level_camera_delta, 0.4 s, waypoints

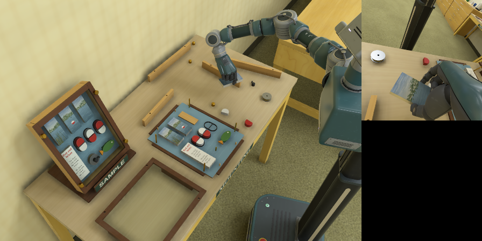R 243 1202 1249, 16 98 7, 44 0 -90, 29, tips 15 16 124, 15 75 125, 6 45 62, -10 43 56, -22 42 51. Base. Camera 1326, 0 77 63, 100 0 0

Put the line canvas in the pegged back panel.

R473500479500558500485t500518497i502483496m500500500r500500500l501499500 B500500500
